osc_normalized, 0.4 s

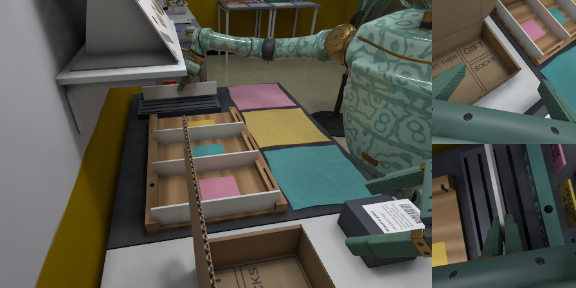R 582 -590 93, 48 -13 -87, -26 -97 0, 5. L 601 273 242, 35 -61 -71, -87 -50 1, 110. Base. Camera 885 407 522, -35 -75 -57, -91 42 -1

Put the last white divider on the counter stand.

[-0.024, 0.351, 0.004, 0.000, 0.000, 0.000, 0.99, 0.000, 0.000, 0.000, 0.000, 0.000, 0.000, -1.00, 0.000, 0.000, 0.000]
